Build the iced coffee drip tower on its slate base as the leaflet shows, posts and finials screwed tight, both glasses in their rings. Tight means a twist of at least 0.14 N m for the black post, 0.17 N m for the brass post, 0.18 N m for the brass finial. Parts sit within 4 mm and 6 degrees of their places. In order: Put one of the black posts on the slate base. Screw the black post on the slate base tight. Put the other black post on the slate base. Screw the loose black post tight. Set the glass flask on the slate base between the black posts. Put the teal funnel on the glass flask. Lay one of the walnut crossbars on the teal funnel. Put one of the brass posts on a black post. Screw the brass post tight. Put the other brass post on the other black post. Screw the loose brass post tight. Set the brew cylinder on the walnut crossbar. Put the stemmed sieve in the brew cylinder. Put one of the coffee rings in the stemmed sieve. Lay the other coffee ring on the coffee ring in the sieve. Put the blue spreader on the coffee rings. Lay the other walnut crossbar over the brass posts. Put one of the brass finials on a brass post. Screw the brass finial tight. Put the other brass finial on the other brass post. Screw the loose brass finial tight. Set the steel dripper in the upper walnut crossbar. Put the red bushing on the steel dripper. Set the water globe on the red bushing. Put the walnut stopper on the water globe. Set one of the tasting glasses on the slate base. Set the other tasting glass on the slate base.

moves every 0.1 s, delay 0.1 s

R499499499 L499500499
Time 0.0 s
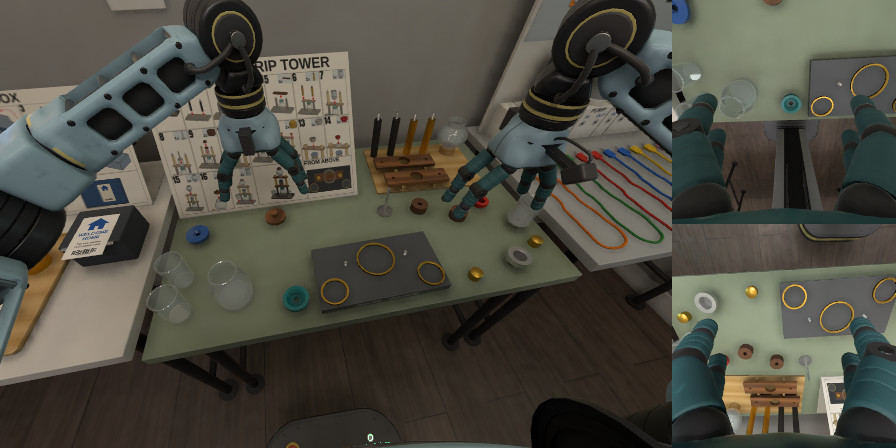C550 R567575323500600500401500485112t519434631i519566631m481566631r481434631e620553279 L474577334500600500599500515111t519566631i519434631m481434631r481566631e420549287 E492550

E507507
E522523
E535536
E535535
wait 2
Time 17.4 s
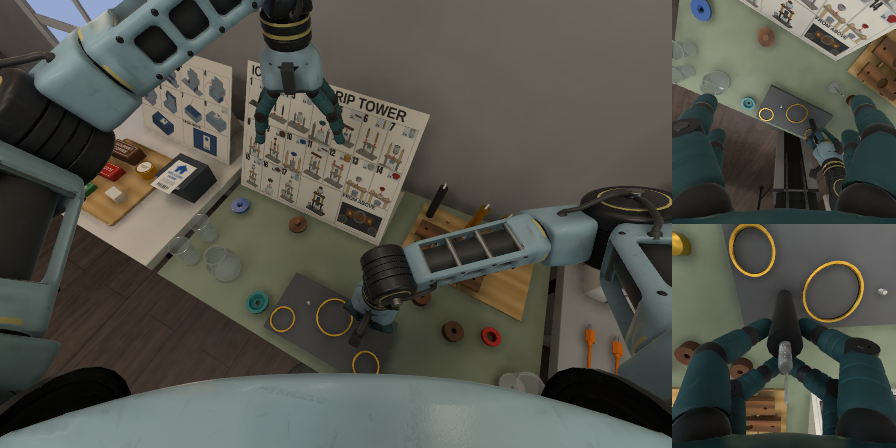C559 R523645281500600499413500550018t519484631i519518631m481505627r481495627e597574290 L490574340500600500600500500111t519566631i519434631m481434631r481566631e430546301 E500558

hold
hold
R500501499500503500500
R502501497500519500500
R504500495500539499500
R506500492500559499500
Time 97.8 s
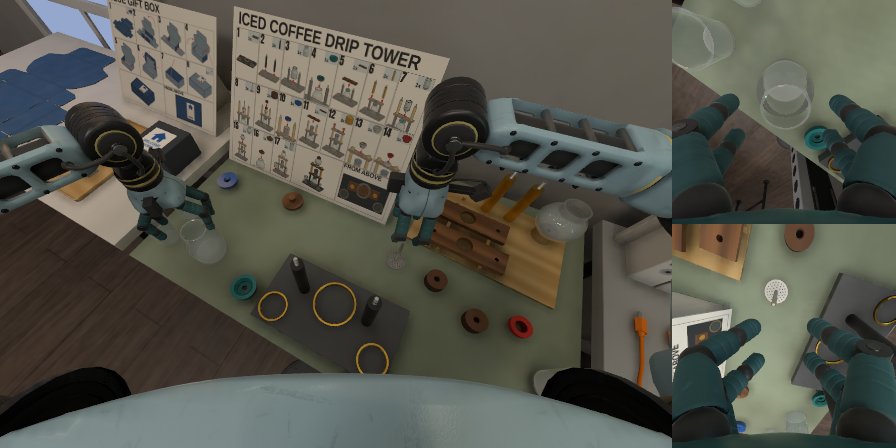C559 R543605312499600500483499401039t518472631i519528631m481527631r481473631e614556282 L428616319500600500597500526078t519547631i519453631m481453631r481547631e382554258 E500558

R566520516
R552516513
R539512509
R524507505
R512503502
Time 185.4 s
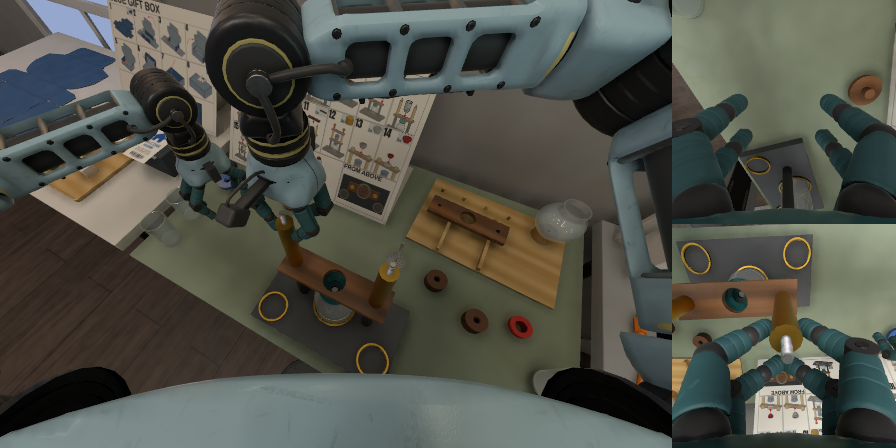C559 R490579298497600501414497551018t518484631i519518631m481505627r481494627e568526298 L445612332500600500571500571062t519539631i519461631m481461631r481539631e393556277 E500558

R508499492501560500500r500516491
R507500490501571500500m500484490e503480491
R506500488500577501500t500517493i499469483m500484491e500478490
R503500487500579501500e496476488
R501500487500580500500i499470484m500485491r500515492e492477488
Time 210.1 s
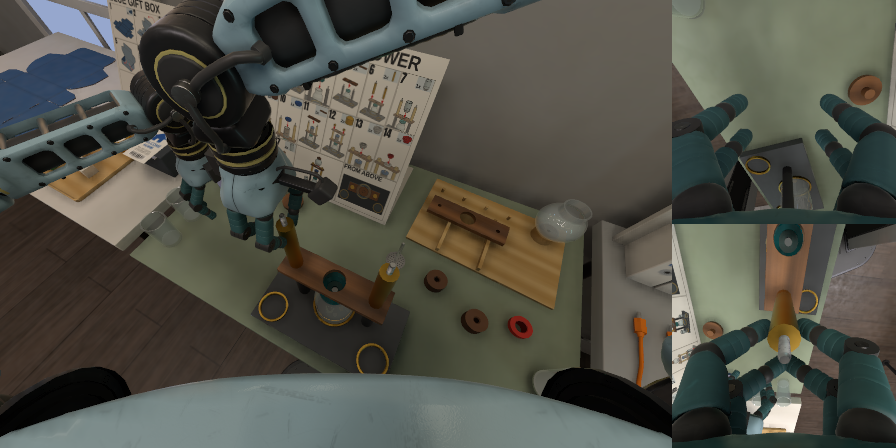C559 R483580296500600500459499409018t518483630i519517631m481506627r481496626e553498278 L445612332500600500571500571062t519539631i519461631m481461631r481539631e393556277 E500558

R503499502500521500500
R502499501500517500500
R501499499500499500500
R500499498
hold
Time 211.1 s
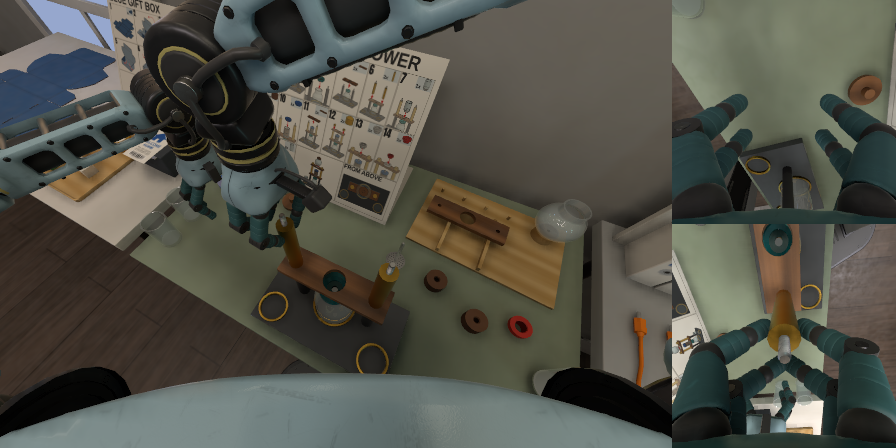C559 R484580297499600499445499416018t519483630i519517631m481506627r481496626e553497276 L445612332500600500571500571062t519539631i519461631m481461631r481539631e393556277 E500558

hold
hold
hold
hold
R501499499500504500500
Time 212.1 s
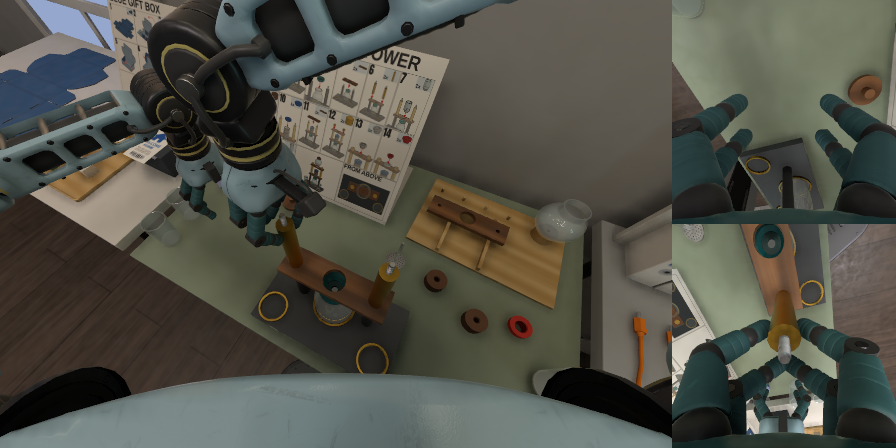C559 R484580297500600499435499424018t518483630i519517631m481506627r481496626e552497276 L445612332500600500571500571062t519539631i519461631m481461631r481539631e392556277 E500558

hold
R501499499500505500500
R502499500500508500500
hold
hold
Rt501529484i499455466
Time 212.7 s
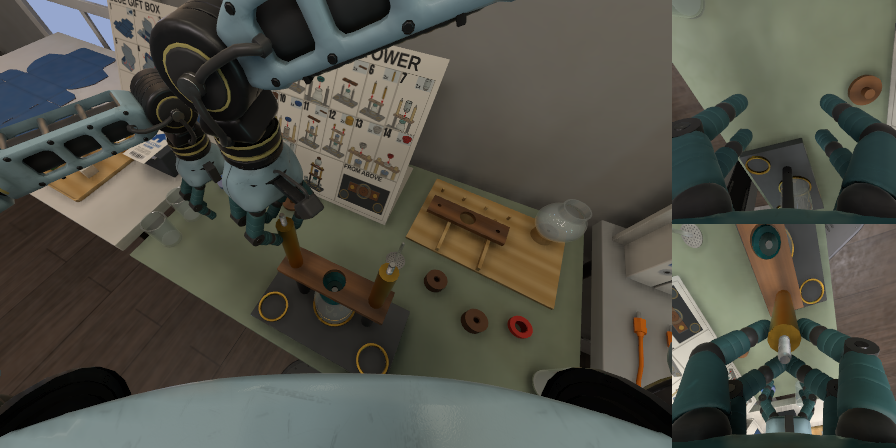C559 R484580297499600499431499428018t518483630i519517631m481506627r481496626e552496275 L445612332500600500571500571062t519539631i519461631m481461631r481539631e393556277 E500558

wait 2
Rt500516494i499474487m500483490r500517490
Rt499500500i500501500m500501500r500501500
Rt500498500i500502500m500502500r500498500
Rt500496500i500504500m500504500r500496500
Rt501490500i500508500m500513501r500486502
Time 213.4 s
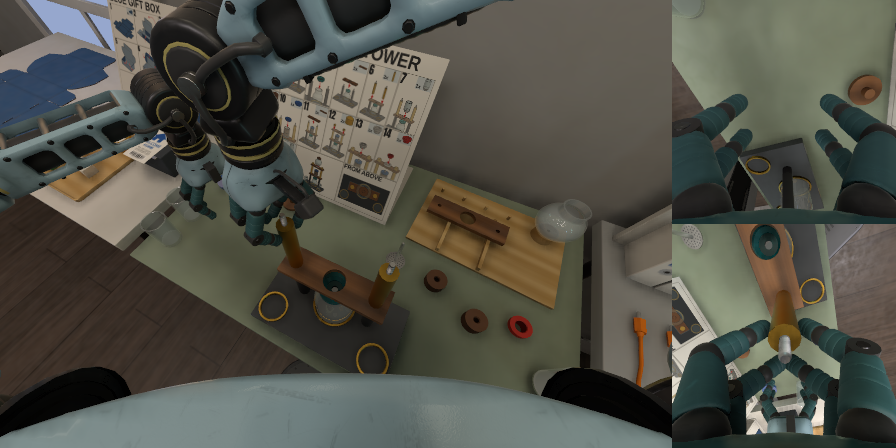C559 R484580297500600499430499429023t518481630i519520631m481509628r481494627e552496275 L445612332500600500571500571062t519539631i519461631m481461631r481539631e393556277 E500558

Rt501489501i500509500m500515503r500483504
Rt501494501i500506500m500514503r500484504
Rt500499501m500510502r500489502
Rr500493501
hold
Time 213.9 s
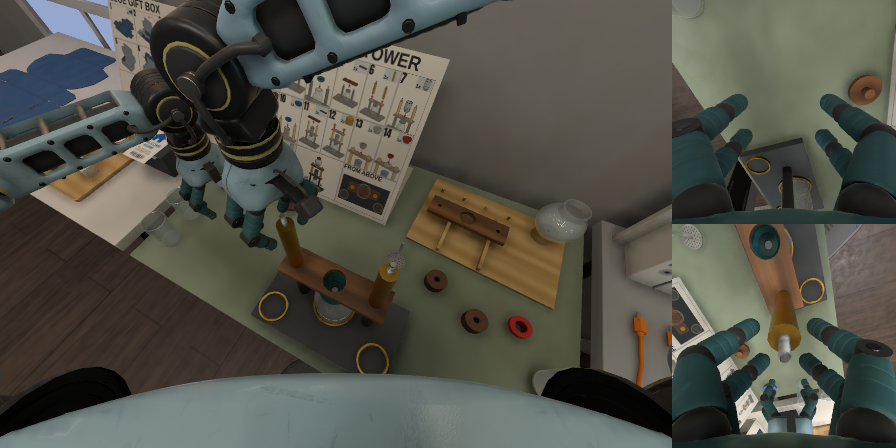C559 R484580297500600499430499429040t519472631i519528631m481525630r481476631e552496275 L445612332500600500571500571062t519539631i519461631m481461631r481539631e393556277 E500558

hold
hold
R501490499r500499500
R501478499m500501501
R501463499
R503454499
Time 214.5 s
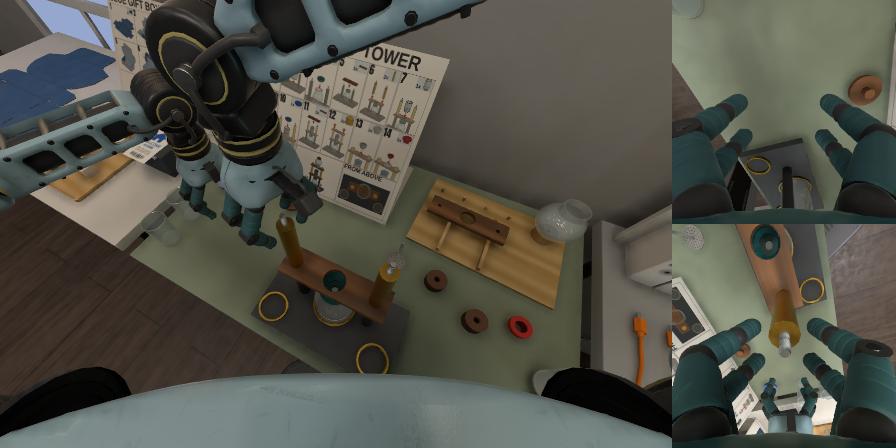C559 R484578297500600499430499429039t518473631i519528631m481527631r481473631e553496274 L445612332500600500571500571062t519539631i519461631m481461631r481539631e393556277 E500558

R510458500
R520469502
R537485506
R554496509
R570506512
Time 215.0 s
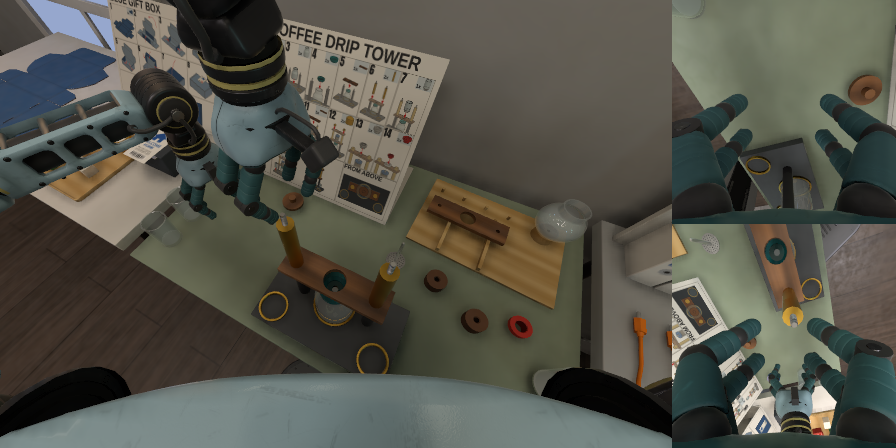C559 R491564299499600500430499429039t518473631i519528631m481528631r481473631e564492271 L445612333501600500571500571062t519539631i519461631m481461631r481539631e393556277 E500558

R580512512e568508498
R585517512e574518499
R586521510e577528499
R586524507e579538497
R585527503e577545491
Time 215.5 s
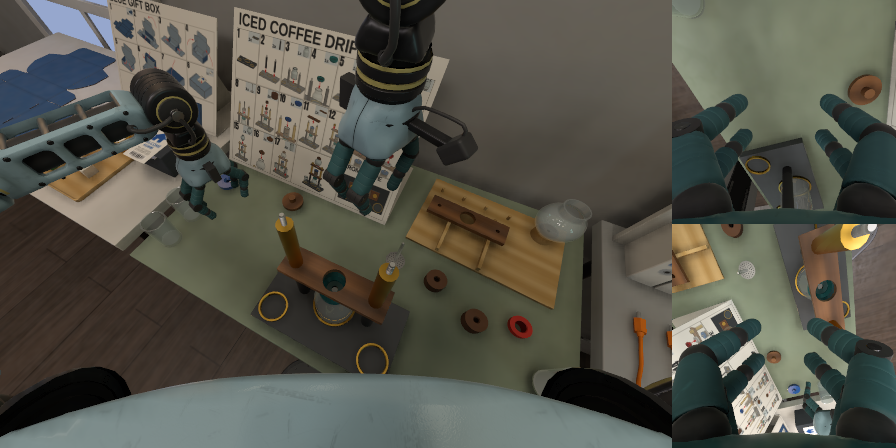C559 R519568304498600500430499429039t518473631i519528631m481528631r481473631e587496270 L445612332501600500571500571062t519539631i519461631m481461631r481539631e392556277 E500558

R583530498e575554485
R579534494e569562479
R570534492e559563476
R559532492e547559475
R546525494e532546478
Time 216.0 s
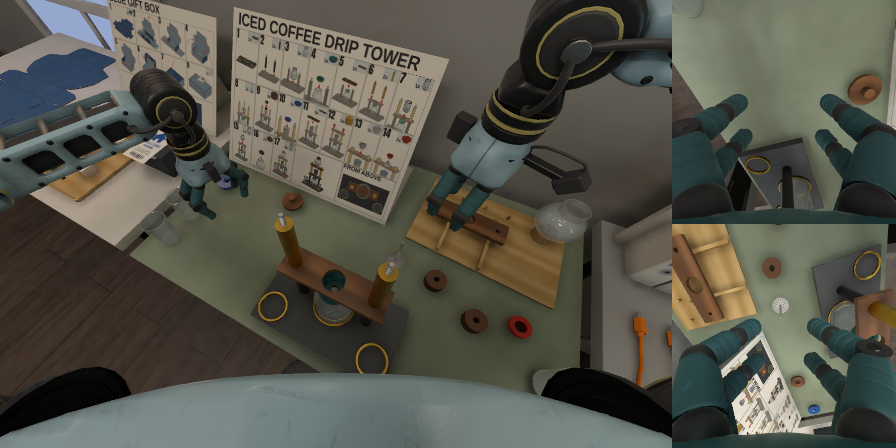C559 R551580304498600499430498429039t518473631i519528631m481528631r481473631e617518264 L445612332500600500571500571062t519539631i519461631m481461631r481539631e392556277 E500558

R534519495e521535482
R521511497
hold
hold
hold
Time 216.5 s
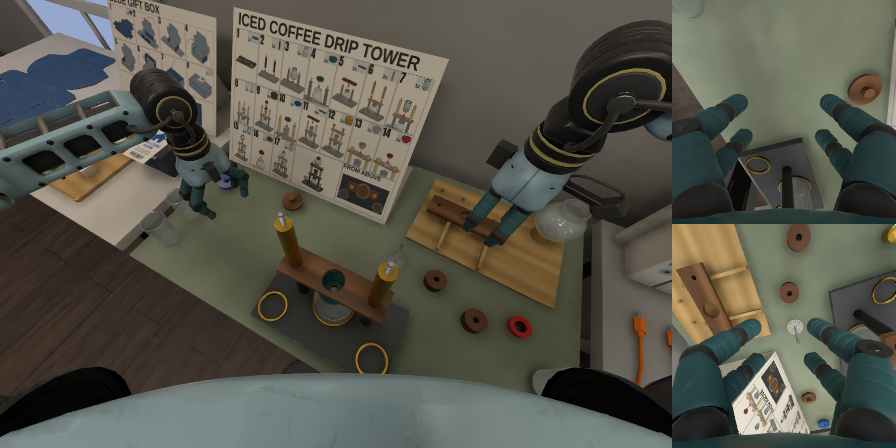C559 R565587302499600499430499429039t518473631i519528631m481528631r481473631e626532257 L445612333500600500571500571062t519539631i519461631m481461631r481539631e392556277 E500558

hold
hold
hold
R499500499
hold
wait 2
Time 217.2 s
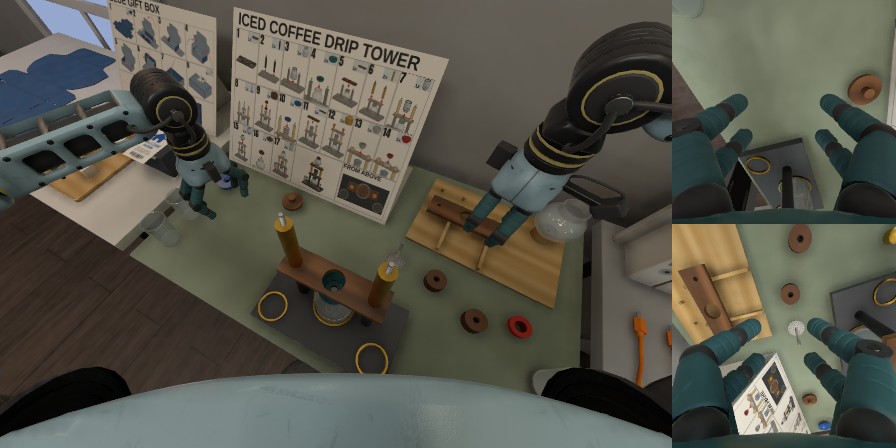C559 R565588302499600499430499429039t518473631i519528631m481528631r481473631e626532257 L445612332500600500571500571062t519539631i519461631m481461631r481539631e392556277 E500558

R500499499
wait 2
B500504496
B501516484
B502532467
B503545454
B503549451
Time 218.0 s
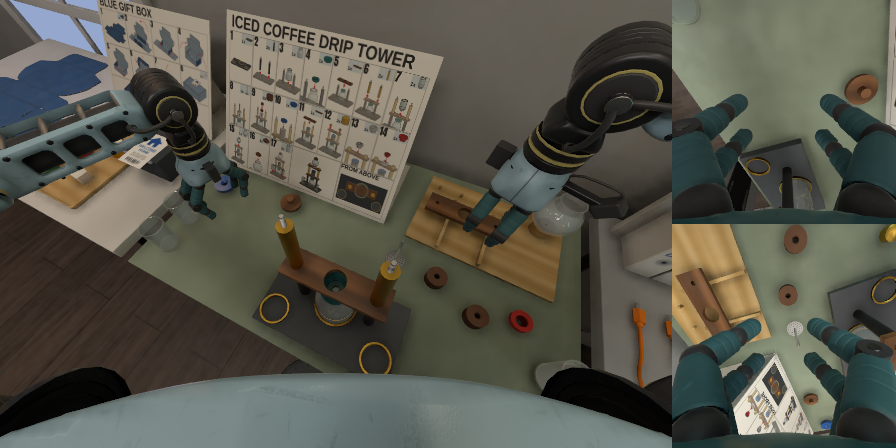C559 R564588303499600499430499429039t518473631i519528631m481528631r481473631e622532255 L444612333500600500571500571062t519539631i519461631m481461631r481539631e388556279 E500558

B502544456
B501532468
B501515484
hold
hold
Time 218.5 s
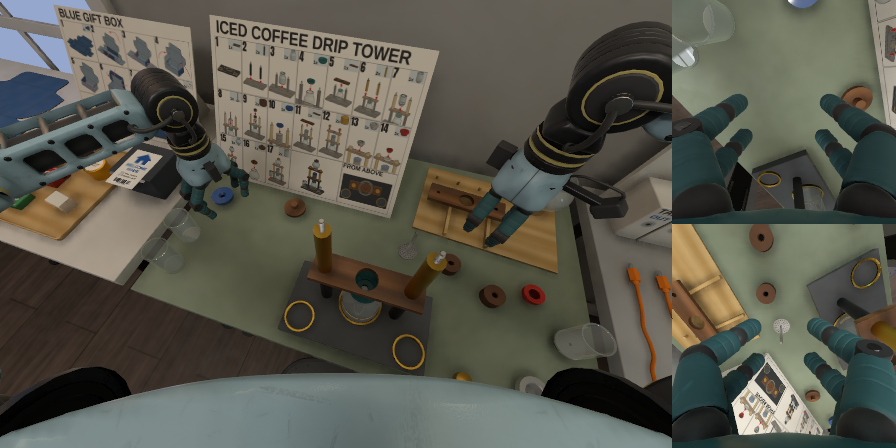C559 R566587303500600499430500429039t518473631i519528631m481528631r481473631e628532257 L446612333501600500571499571062t519539631i519461631m481461631r481539631e394556277 E500558

hold
hold
hold
hold
hold
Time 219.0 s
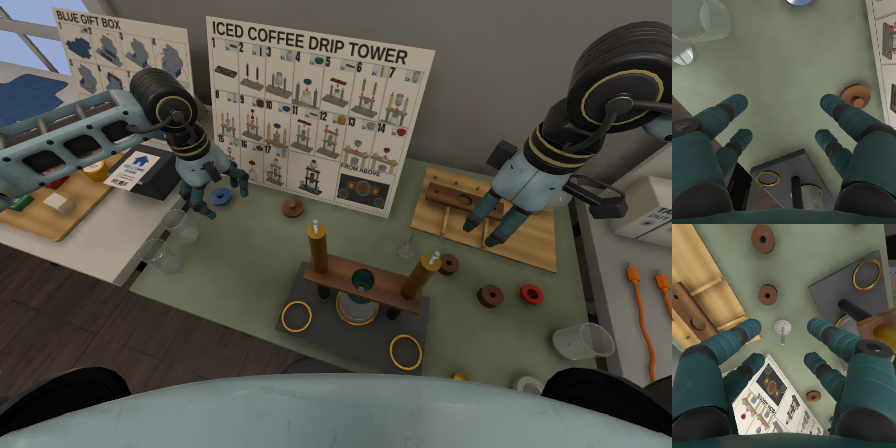C559 R565587302500600499430499429039t518473631i519528631m481528631r481473631e627532257 L445612333500600500571500571062t519539631i519461631m481461631r481539631e392556277 E500558

hold
R510504494t500488500i500511500m500512500r500488500
R521508488t500480500i500519500m500520500r500480500
R539516481
R554523476
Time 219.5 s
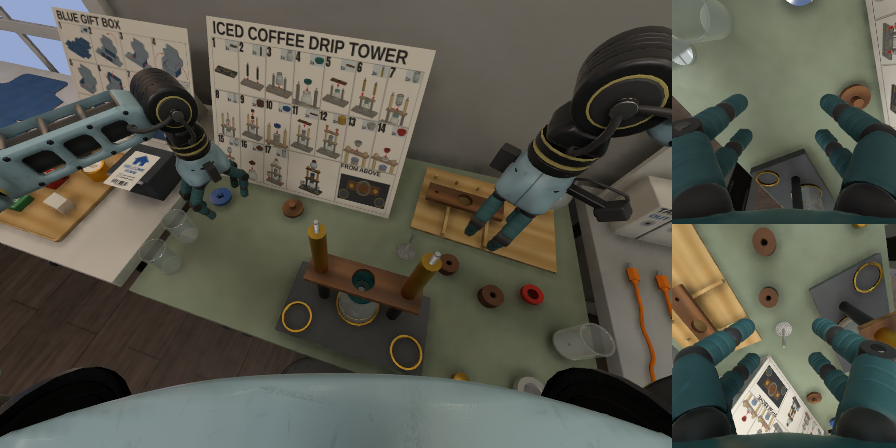C559 R568589301499600500430499429064t518459632i519539631m481540632r481461631e630538251 L445612332500600500571500571062t519539631i519461631m481461631r481539631e392556277 E500558

R565530472e513568431
R571535468e501564423
R572539464e491550415
R571541459e481535414
R566542453
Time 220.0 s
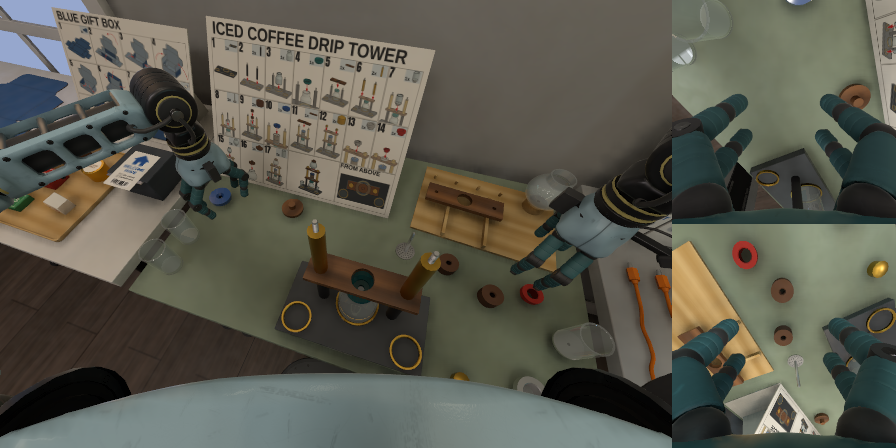C559 R594602290497600500430498428078t518453631i519547631m481547631r481453631e630562220 L445612333500600500571500571062t519539631i519461631m481461631r481539631e392556277 E500558

R561541449
R553537449e466501431
R545531453500500498500
R534523462
R525517472e482490473
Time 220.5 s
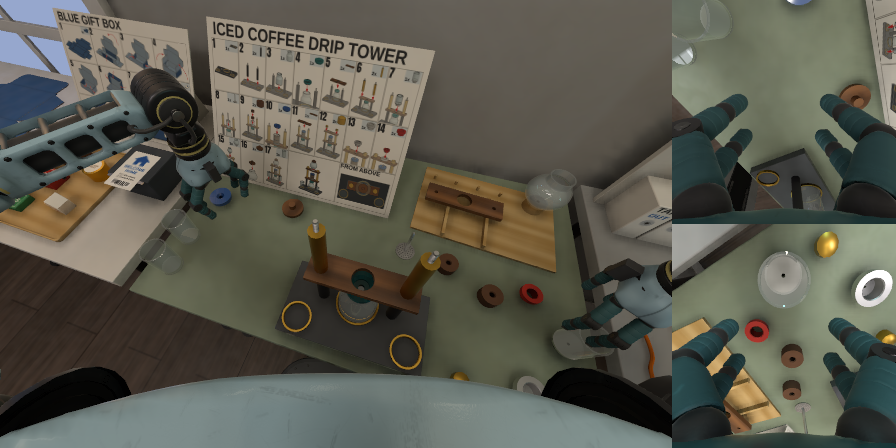C559 R615616273498600500430499429078t518453631i519547631m481547631r481453631e619565197 L445612333500600500571500571062t519539631i519461631m481461631r481539631e392556277 E500558

R515510483e490492484
Re496494493
hold
hold
hold
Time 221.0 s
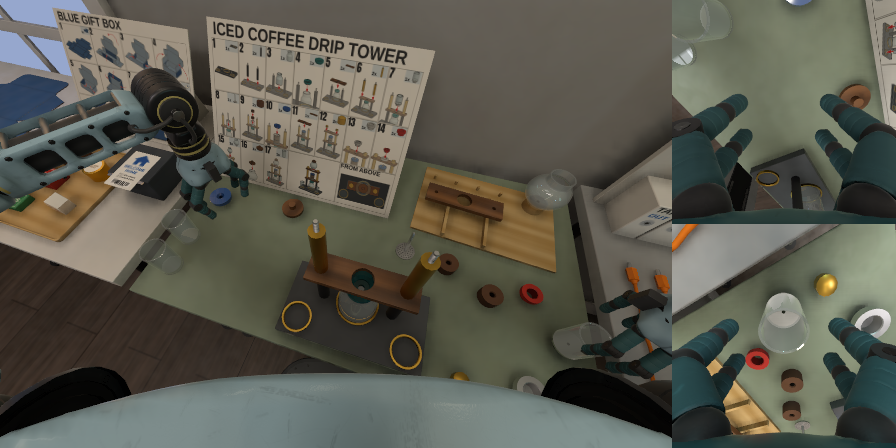C559 R621621266499600500430500429078t518453631i519547631m481547631r481453631e615563190 L445612333500600500571500571062t519539631i519461631m481461631r481539631e392556277 E500558

hold
R500511499500500499500t500511500i500488500m500489500r500513500
R500521500e504494502
R499525500t500511500i500488500m500489500r500512500e506489504
R499520500t500512500i500488500m500489500r500512500e506488503
R499512499t500512500i500488500m500489500r500512500
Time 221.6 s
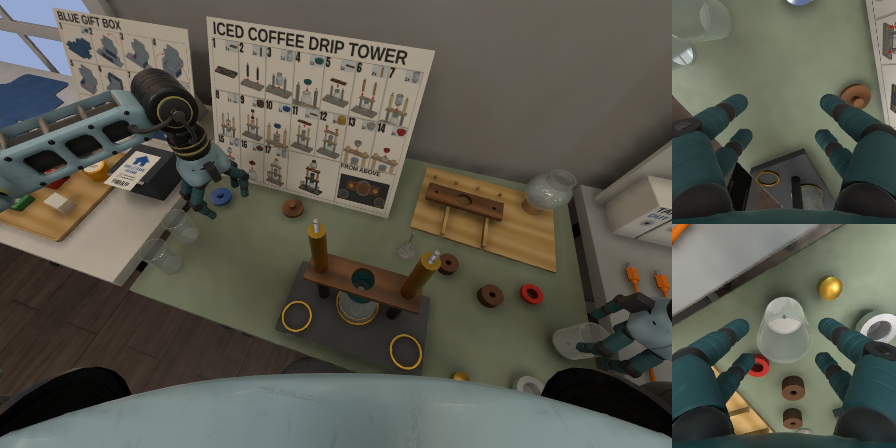C559 R621626267500600500430500429055t518464631i519535631m481537632r481465631e616560191 L445612333500600500571500571062t519539631i519461631m481461631r481539631e392556277 E500558

Rt500512500i500488500m500488500r500512500
Rt500506500i500495500m500494500r500505500
Rt500503499i500496499m500496499r500504499
Rt500508498i500488497m500488497r500512497
Rt500513496i500480494m500480494r500519494
Rt500514495i500478493m500479493r500521493
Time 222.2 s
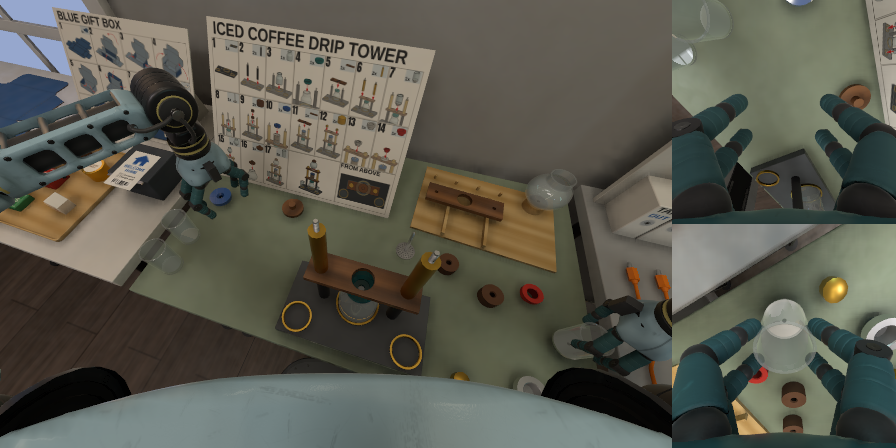C559 R621628266500600500430500429038t519473631i519528631m481528631r481473631e616559191 L445612333500600500571500571062t519539631i519461631m481461631r481539631e392556277 E500558

Rt500514496
R500498499m500480494r500520494
R500494499
R498487502500501500500
R495478507500502500500
R486470518500503500500
R475462530500504500500e520503529
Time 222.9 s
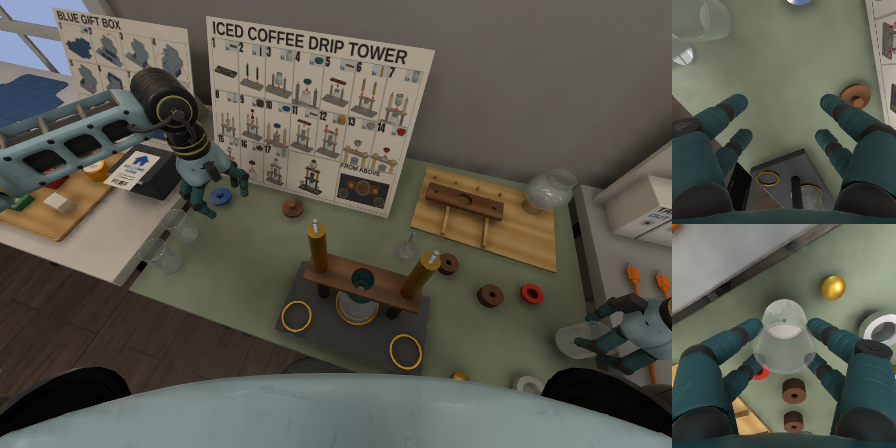C559 R621625267500600500429500429037t519474631i519527631m481528631r481474631e617559192 L445612333500600500571500571062t519539631i519461631m481461631r481539631e392556277 E500558

R462458541500504500500
R451456546500505500500
R442457546500505500500
R435459544500505500500
R429461540500504500500
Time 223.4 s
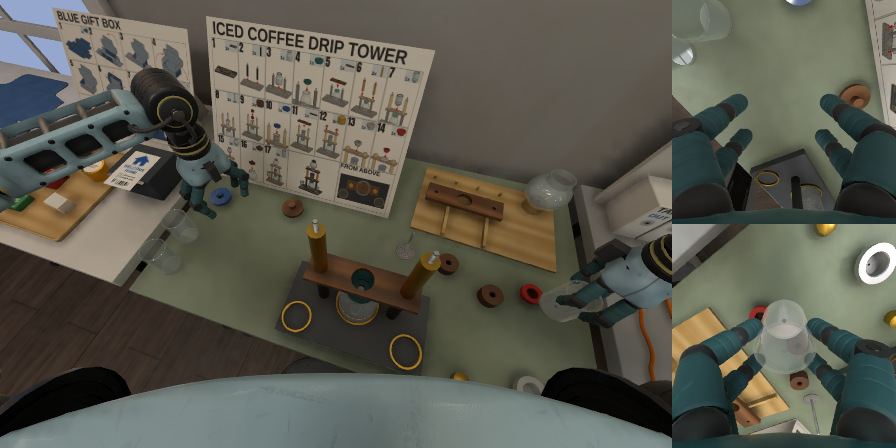C559 R606610282501600500425500434037t519474631i519527631m481528631r481474631e627558209 L445612333500600500571500571062t519539631i519461631m481461631r481539631e392556277 E500558

R425462536500504500500
R422464531501504501500
R420465527501504501500
R419467523501504501500e479464589
R417468518500504501500e467459586
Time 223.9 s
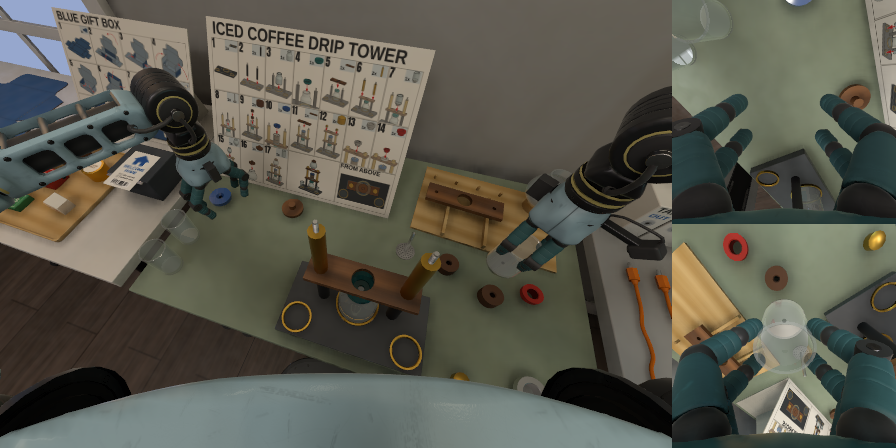C559 R574593298502600500421501439037t519474631i519527631m481528631r481474631e630545252 L445612333500600500571500571062t519539631i519461631m481461631r481539631e392556277 E500558

R415471512500504501500
R413474504500505501500
R413479493500505502500
R416485480501505502500
R425493469501505502500e444475541
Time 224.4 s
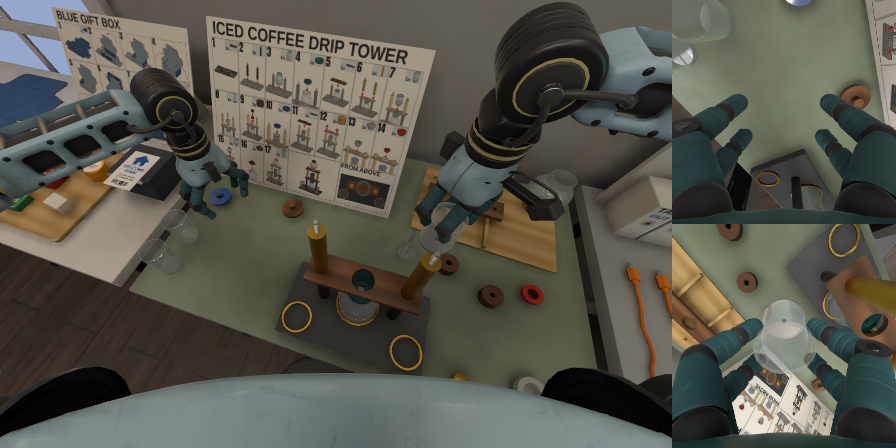C559 R541583301502600500417502444037t519474631i519527631m481528631r481474631e610530281 L445612332500600500571500571062t519539631i519461631m481461631r481539631e392556277 E500558

R437500462500504502500e449478530
R452504463500504502500
R465505469
R477504478500502502500
hold
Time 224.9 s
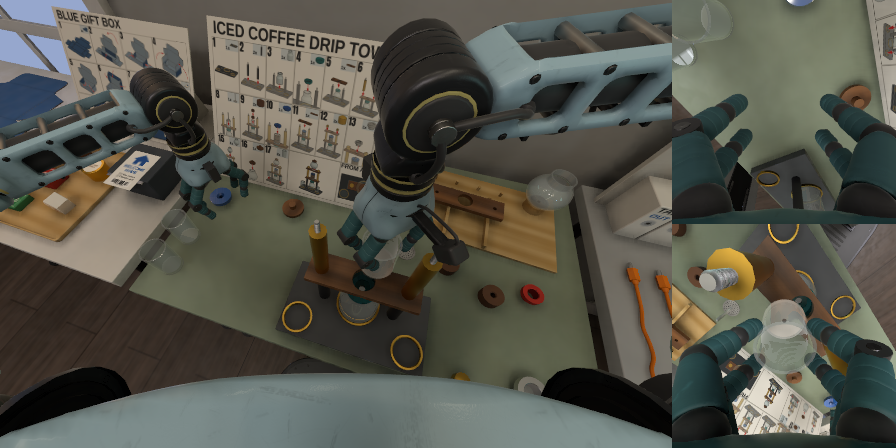C559 R519583288502600501414502449037t519474631i519527631m481528631r481474631e593523290 L445612332500600500571500571062t519539631i519461631m481461631r481539631e392556277 E500558

R495501495499501501500
R499500498
hold
hold
hold
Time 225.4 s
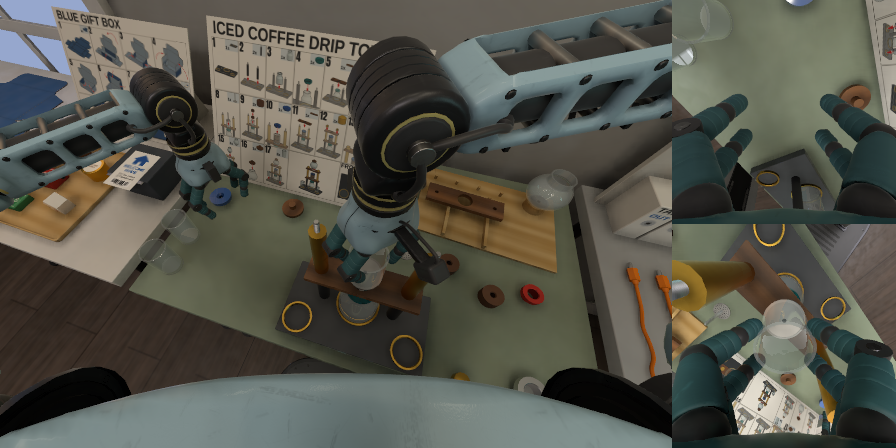C559 R516584286501600500414501450037t519474631i519527631m481528631r481474631e592523291 L445612332500600500571500571062t519539631i519461631m481461631r481539631e392556277 E500558

R501501499500500501500
R502504498500500502500
R503506498
R502506498
R501505498
R500505499
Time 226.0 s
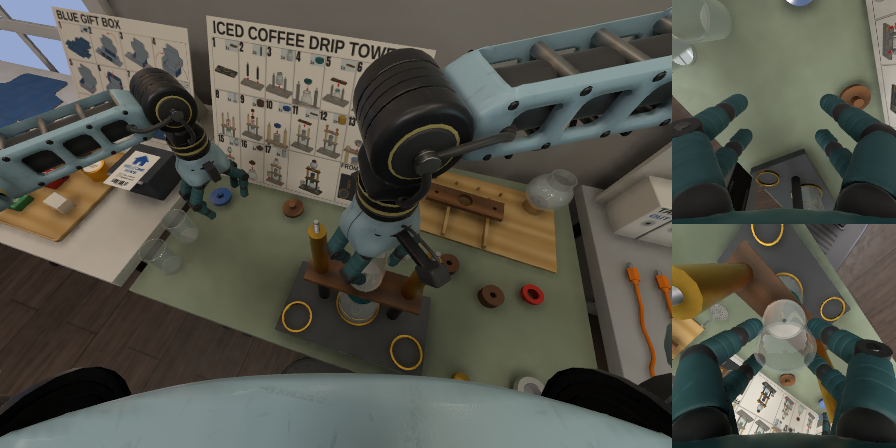C559 R517586286499600500414499450037t519474631i519527631m481528631r481474631e593524291 L445612332500600500571500571062t519539631i519461631m481461631r481539631e392556277 E500558

R501505499
R501506499
R501506499
R501506499
R500506499
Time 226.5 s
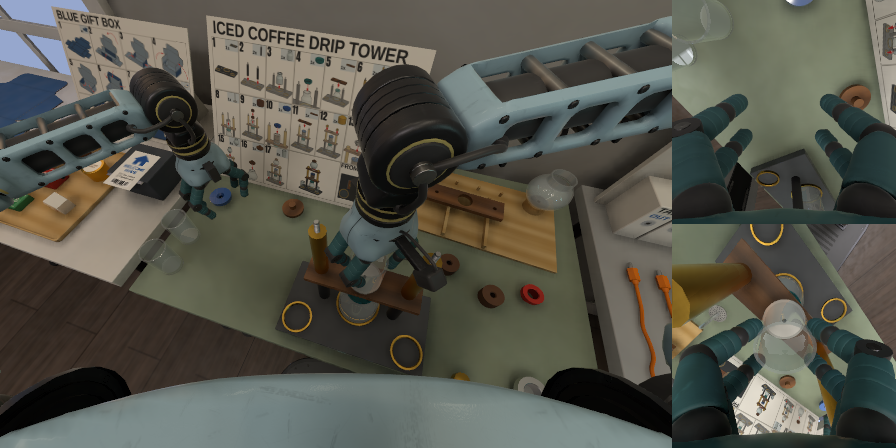C559 R517588286499600499414499450037t519474631i519527631m481528631r481474631e593525291 L445612332500600500571500571062t519539631i519461631m481461631r481539631e392556277 E500558

R500506499
R500505499
R501504499
hold
hold
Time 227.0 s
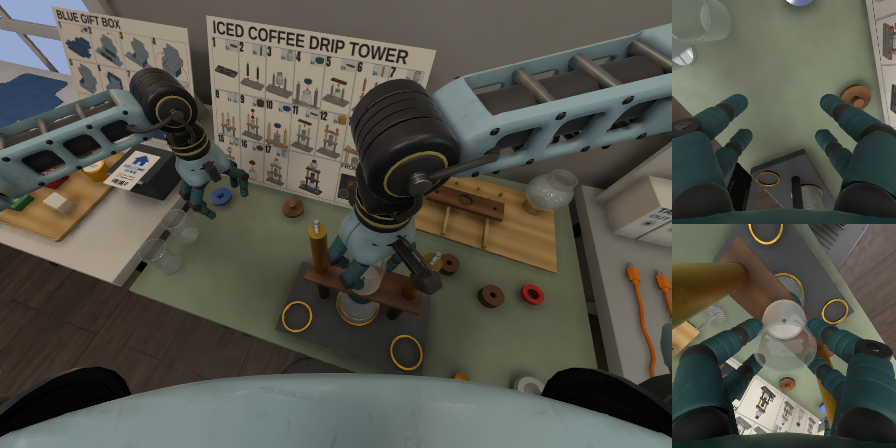C559 R517590286499600500414499450037t519474631i519527631m481528631r481474631e593526292 L445612332500600500571500571062t519539631i519461631m481461631r481539631e392556277 E500558

Rt499512497i501479493m501480494r501520494
Rt499508499i501483496m501484497r501516497
Rt499497502i501499502m501500502r501500502
Rt500478504i500520504m500521504r500478504
Rt500465501i500535500m500535500r500468501
Rt500469498m500531498r500465498
Rt500482497i500521497m500522496
Rt500491497i500512497m500511497r500487497
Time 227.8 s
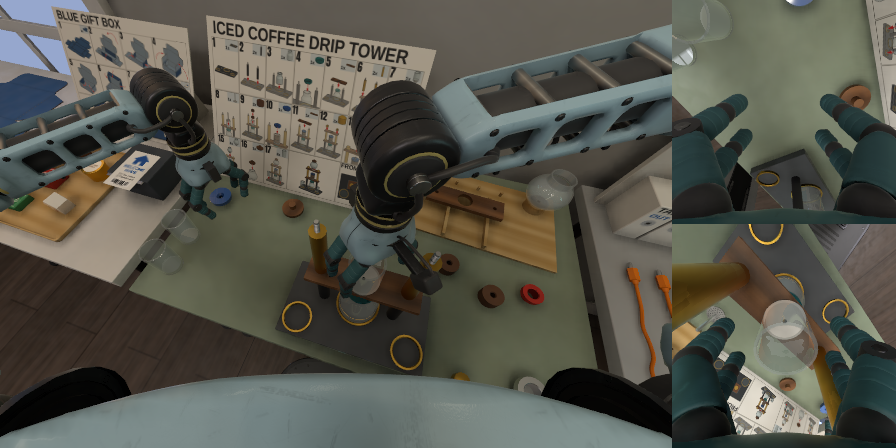C559 R517591286499600499414499450101t518441633i519558633m481558633r481443633e593526292 L445612332500600500571500571062t519539631i519461631m481461631r481539631e392556277 E500558

Rt500495499
Rt500499499i500500499m500499499r500501499
R501492499t500512500i500488500m500488500r500512500
R501480499
R505473501t500512500i500489500m500488500r500512500
